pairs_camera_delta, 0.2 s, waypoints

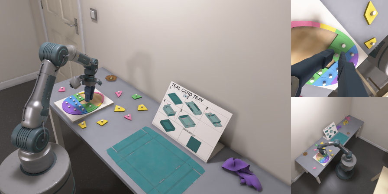R -387 19 1587, -16 93 32, -32 26 -91, 17. Base. Camera 1768, 5 -82 -57

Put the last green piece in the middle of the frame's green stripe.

position x=+62 y=-19 z=+30 rotation rx=-0.8 ry=+28.2 rz=+21.9 | base forward=+0 left=+0 turn_left=+0.0
